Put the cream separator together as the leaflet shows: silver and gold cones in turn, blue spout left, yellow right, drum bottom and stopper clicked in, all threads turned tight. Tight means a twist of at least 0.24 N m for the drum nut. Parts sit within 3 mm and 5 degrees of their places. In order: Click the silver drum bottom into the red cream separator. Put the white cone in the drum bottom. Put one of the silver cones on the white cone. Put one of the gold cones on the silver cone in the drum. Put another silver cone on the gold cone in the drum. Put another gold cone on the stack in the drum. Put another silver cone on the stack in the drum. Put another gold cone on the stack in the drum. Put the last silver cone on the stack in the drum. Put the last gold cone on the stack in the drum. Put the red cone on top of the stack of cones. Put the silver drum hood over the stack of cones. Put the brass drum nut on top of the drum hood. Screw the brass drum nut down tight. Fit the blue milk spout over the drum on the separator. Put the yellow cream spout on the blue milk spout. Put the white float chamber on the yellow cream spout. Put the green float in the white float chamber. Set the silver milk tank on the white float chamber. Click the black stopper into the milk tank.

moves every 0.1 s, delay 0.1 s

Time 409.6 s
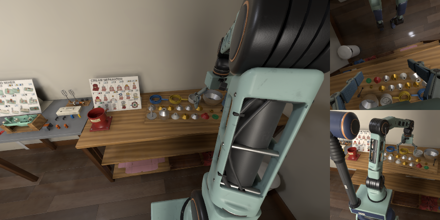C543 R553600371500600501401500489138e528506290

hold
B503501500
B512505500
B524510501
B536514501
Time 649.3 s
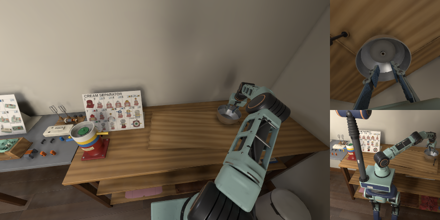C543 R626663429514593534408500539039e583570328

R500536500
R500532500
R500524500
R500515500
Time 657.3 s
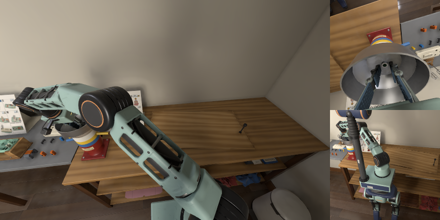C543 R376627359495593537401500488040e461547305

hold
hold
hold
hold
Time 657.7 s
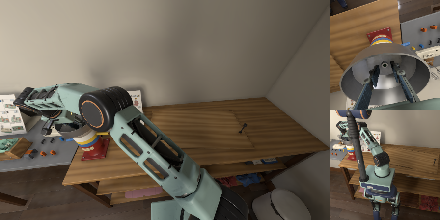C543 R376627359495593537401500488040e461547305

R500488500
R501474500
R505459500
R511452501500501500500
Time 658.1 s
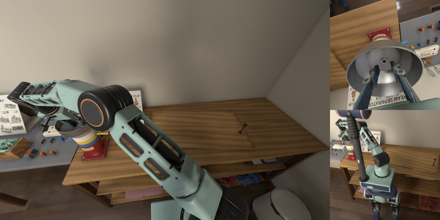C543 R377617359495593537401500488040e463543304

R522452503500502500500
R533458504500503499500
R543471505499504499500e535468500
R550485506499505500500
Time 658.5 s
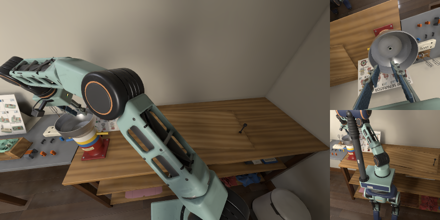C543 R390600360497593537400500492040e474530302

R554498507500505500500
R555505506499505499500
R554510506499505499500
R554512507499505499500
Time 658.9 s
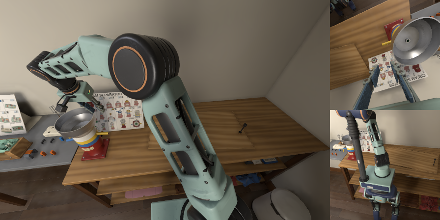C543 R414601364499593537400499499040e491517299

R554512506499505499500
R554512506499506499500
R553512506499506500500
R554512506499505500500
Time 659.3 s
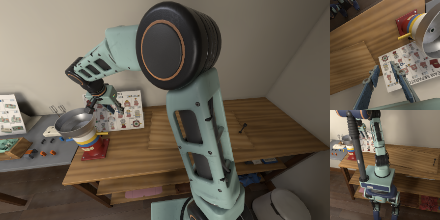C543 R437606366502593537400499507040e503510293

R554511506500505499500
R554512506500505499500
R554512506499505499500
R554512507499505500500
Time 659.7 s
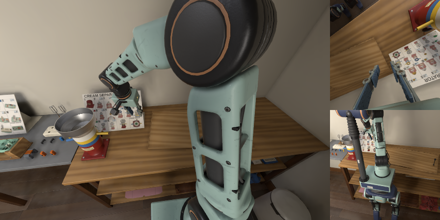C543 R460611369505593536401500514040e512506288

R554512507500505500500
R554512506500505499500
R554512506499505499500
R553512506499505500500
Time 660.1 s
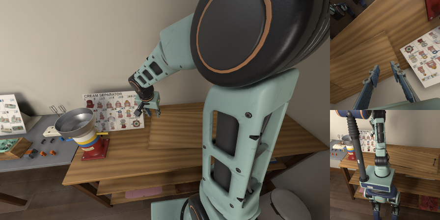C543 R484617372507593535402500521040e518505284

R554512506500506500500
R554512506500505499500
R553512506500505499500
R554512506500505500500
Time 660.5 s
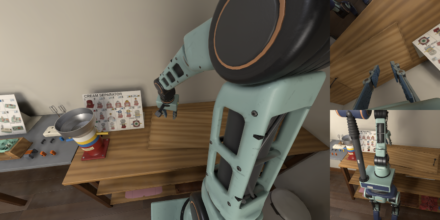C543 R508622375510593534404500529040e522504284

R553512506500505500500
R553512506500505500500
R553512507500505499500e515504512
R554512506500505499500
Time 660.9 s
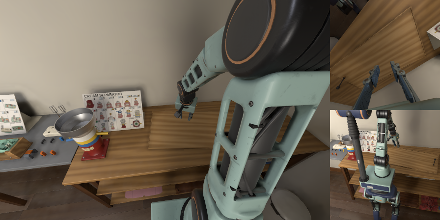C543 R531628378512593533407500536040e527505288

R554512506500505500500
R553511507500505500500
R554511507500505500500
R553512506500505500500
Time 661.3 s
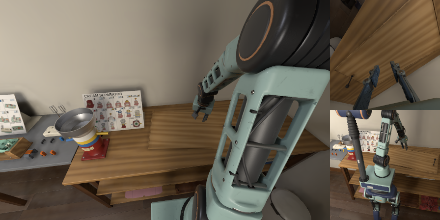C543 R555633381514594532409499542040e536508294

R553512506500505499500
R553512507500505499500
R553512507500506500500
R555512506500506500500
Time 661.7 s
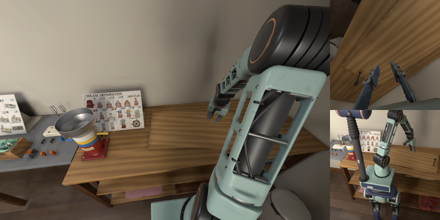C543 R578638384517594530413500549040e546513301

R554511506500505499500
R554512506500505499500
R553512507501505499500
R553512507501505500500
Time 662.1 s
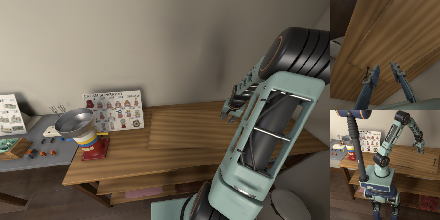C543 R602644387519594528417500556040e558521307

R553511506500505500500
R554512506500505499500e531524507
R552512507501505499500e530526506
R551511506501505500500
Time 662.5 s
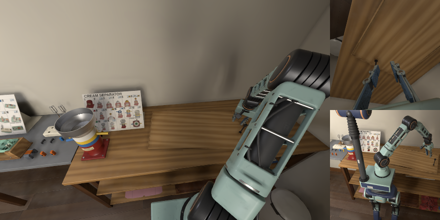C543 R625649390521594526422500562040e572532311

R540509505
R527506504501502499500
R513503502
R504500501500501499500
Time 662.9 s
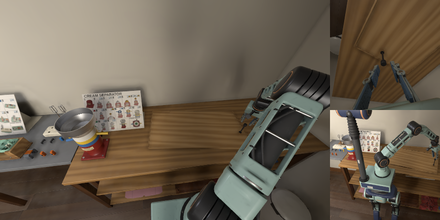C543 R638652391522594526424500565040e579540312

hold
hold
R502510501
R504518502
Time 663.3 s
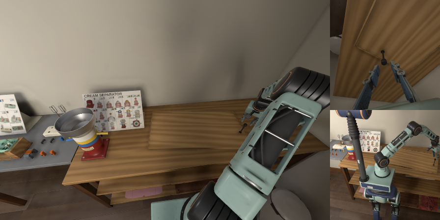C543 R638653392522594526424500565040e579541313

R503520502
R500514500
R499507500
hold
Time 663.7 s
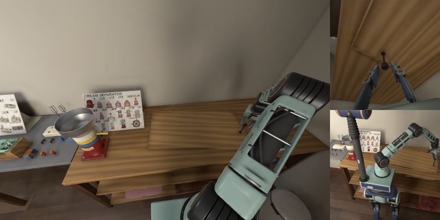C543 R639659392522594526424500565040e581544315

hold
R500500499500500500460
hold
hold
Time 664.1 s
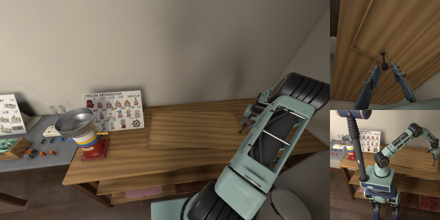C543 R639659392522594526424500565028e580544315

hold
hold
hold
hold
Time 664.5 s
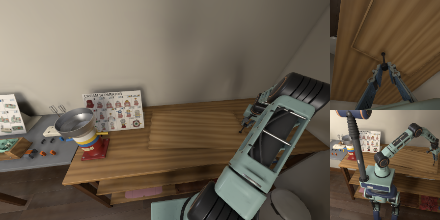C543 R639659392522594526424500565020e580544315

hold
R499488500
R496475500500499500500
R488462499500498500500
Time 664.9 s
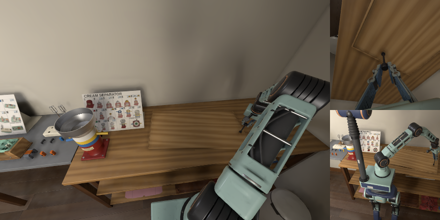C543 R638654392522594526424500565020e579541313

R480455498500496500500
R470456497500494500500
R462461495499493500500
R456467495499492501500
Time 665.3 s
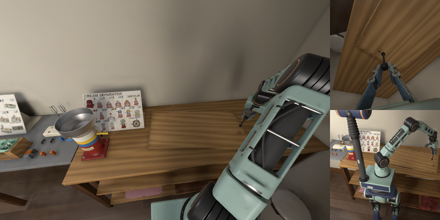C543 R626636390521594528419500559020e570527306

R452471495500491501500
R450476494500491501500
R448479494499490501500
R448483495499490501500
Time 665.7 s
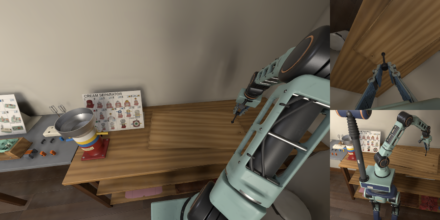C543 R604624388516594531412500547020e559516298

R447485495499490500500
R446486494500490500500
R446487493500490501500
R446488493499490501500
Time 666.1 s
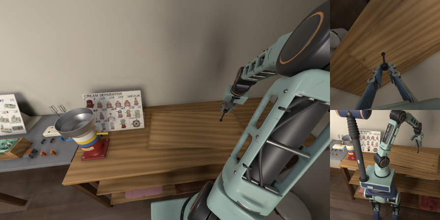C543 R581618385512594533406500533020e548509290

R446488494499490501500
R446487494499490501500
R447487494500490501500
R447487494500490500500
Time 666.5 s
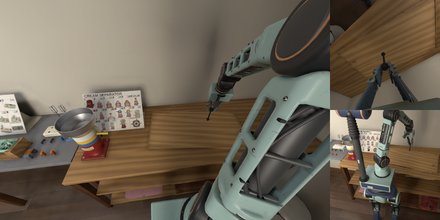C543 R558613382507594534402500519020e538505283

R447488494499490500500
R446488494499490501500
R447487494500490501500
R447487494500489501500
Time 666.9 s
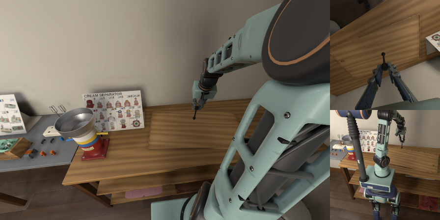C543 R534607379502594534400501504020e530503276

R447487494500490501500
R446487494500490500500
R446487494500490500500
R446488494499489501500
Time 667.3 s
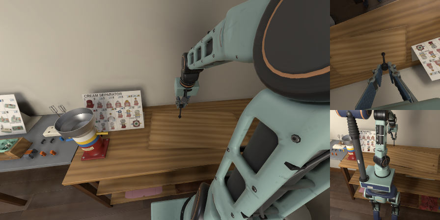C543 R511601376497594534401501489020e526502272

R446488494499489501500
R447487494500490501500
R446487494500490501500
R446487494500490500500
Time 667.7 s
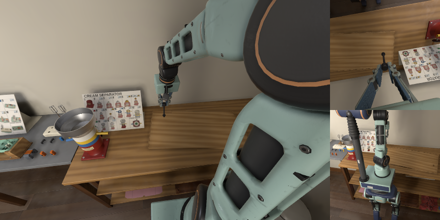C543 R488596373491594533404500474020e524502273

R446487495500490500500e501501514
R446487494500490501500
R448487494500490501500
R446488494500490501500
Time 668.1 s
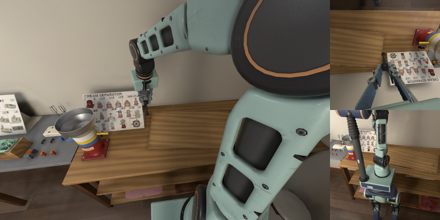C543 R464590370487594531409500460020e524503280

R445487494500490501500
R446487494500490501500
R446487494501489501500
R447488494501489500500
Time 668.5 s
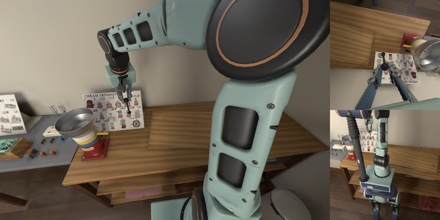C543 R441585368482594529416500446020e520507291

R446487494500490500500
R446488494500490501500e478517529
R446489494500490501500
R446491494501490501500
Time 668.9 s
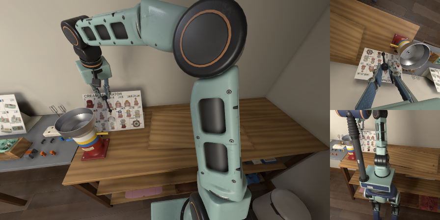C543 R417579365478594525425500434020e509514304

R444493493501490501500
R445498494501490501500
R446504494500490501500
R448514494500490501500
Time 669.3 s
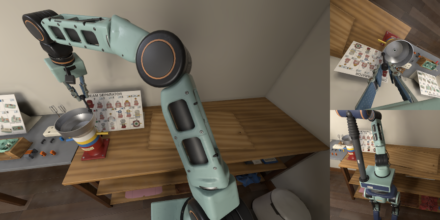C543 R393578362475594521436500423020e490525311

R452523495501491501500
R461534496501493501500
R473542497501495501500
R486538499e498510509
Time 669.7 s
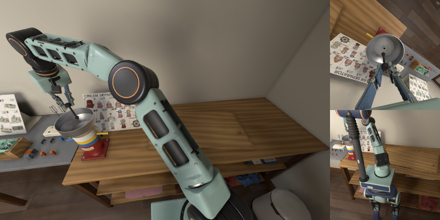C543 R377592360473594519444501417020e477537313

R495527499
R500514500
hold
hold
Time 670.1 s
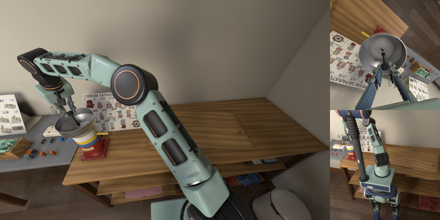C543 R375600359472594519445500417020e478538316

hold
R502504499
R504508498
R504509498500499501500
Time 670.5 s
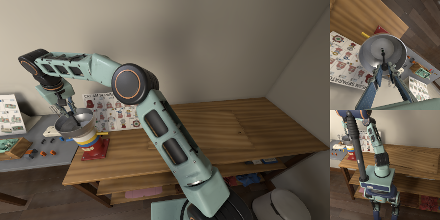C543 R376602359472594519445500417020e479538316

R502509499
R501508499499500500500
R500506500
R500503500
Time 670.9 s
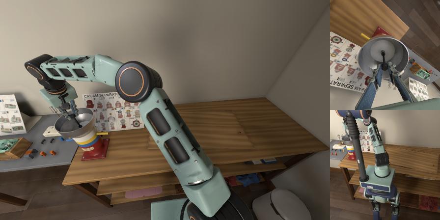C543 R376605359471594518445500416020e480537317

hold
hold
R500501500
R500503500
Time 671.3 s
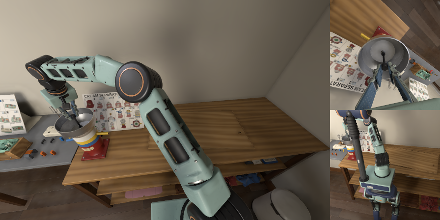C543 R376605359471594519445500416020e480537317

R500505500
R500506500
R500506500
R500507499
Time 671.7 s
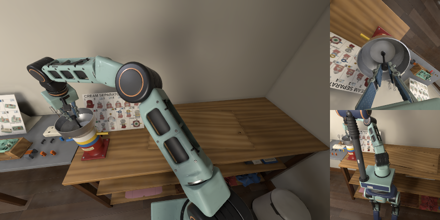C543 R376607359471594519445500416020e480538317

R500509500
R500511500
R500514501
R500516501
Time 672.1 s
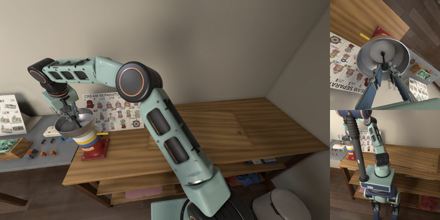C543 R376607359470593519445499416020e480538317

R501518501
R501520500
R499502501499500499500
R499502501499500498500
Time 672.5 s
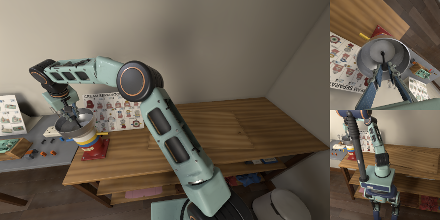C543 R376607359469593519445499416020e480537317

hold
hold
hold
hold
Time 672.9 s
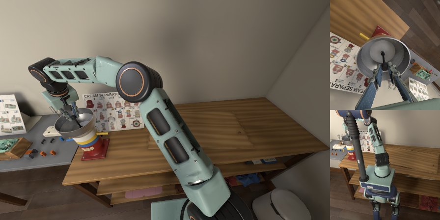C543 R376607359470594519445499416020e480538317

R501500498500500499500
R501498498
hold
hold
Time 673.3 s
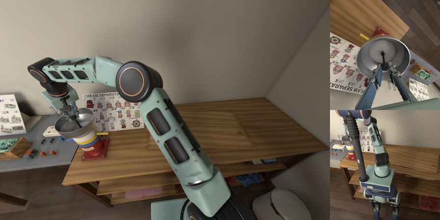C543 R376607358471594518445499416020e480537317

hold
R500498500501500500520
hold
hold
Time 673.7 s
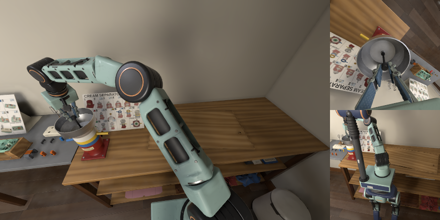C543 R376607358470594519445500416030e480537316

hold
R500501500
hold
hold
